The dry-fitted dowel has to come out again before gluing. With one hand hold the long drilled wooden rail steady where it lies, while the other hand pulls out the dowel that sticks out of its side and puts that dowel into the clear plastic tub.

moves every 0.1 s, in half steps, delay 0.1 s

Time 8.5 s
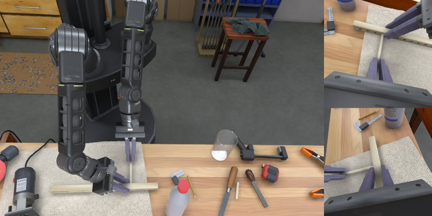C552 R487732336556583504506501400021e445622399 L488733363503582443400500494008e490617462

L499494527
L499494534
R499498491 L499496537
L499498537
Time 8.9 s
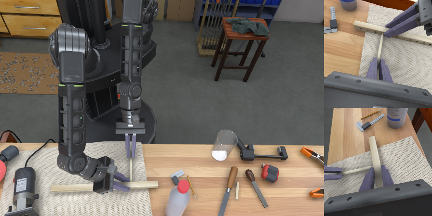C552 R487732336556583504506501400021e445622399 L488732368503582442400500495008e486614465

L496494527
L499494523
L500496514
hold
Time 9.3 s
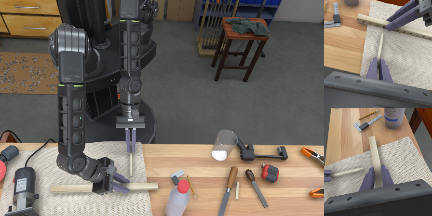C552 R487732336556583504506501400021e445622399 L488731373503582443400500495008e484612468

hold
hold
L501486502502502499500
L502474503499504496500
L507460503500510490500
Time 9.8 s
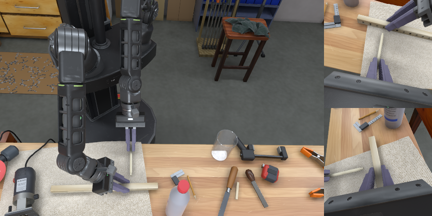C552 R487732336556583504506501400021e445622399 L488729373503582443400502496008e486610469

L511448502503516483500
L518442502504522478500
L522442504502526474500e535478527
L527442504502528474500e534480525
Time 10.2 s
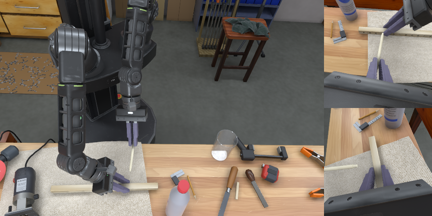C552 R487732336556583504506501400021e445622399 L492717373507582444402517512008e494605475

L531444503504526473500
L538448503506526474500
L542450505506526474500
L547450504506528474500
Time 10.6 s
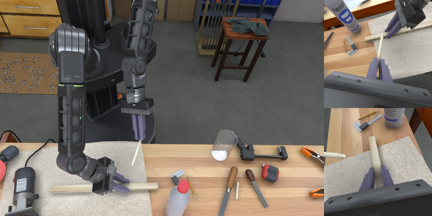C552 R487732336556583504506501400021e445622399 L499705373513583445412535532008e503602480

L548450503506528474500
L554452504507526475500
L557454505507526475500
L559458505507528475500
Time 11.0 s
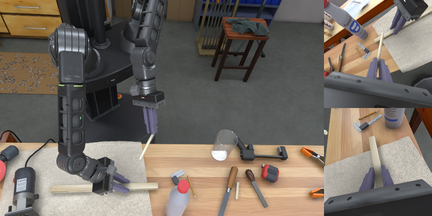C552 R487732336556583504506501400021e445622398 L511695374517583447429548551008e511600485

L564458505507528475500
L568462504509526474500
L571464505509526474500
L572466506510526476500
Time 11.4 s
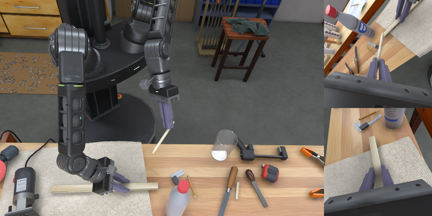C552 R487732336556583504506501400021e445622398 L526687374522583448451555567008e518600489

L575466507510528476500
L577470506512528475500
L579474506513526477500
L581476505513526477500e520510501
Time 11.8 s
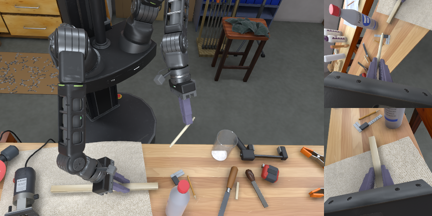C552 R487732336556583504506501400021e445622398 L543680375526583451476555580008e524602491

L584478506513528477500e519510499
L585482507513528477500
L587484506513528477500
L588486505514526478500
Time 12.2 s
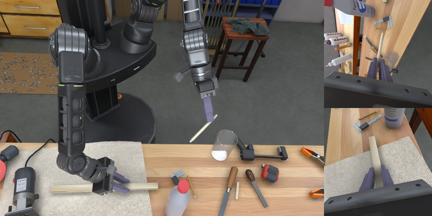C552 R487732336556583504506501400021e445622398 L562677376531583454503548588008e529604491

L588490505514526478500
L589494507514528478500
L588498508515528480500
L581500505514524481500
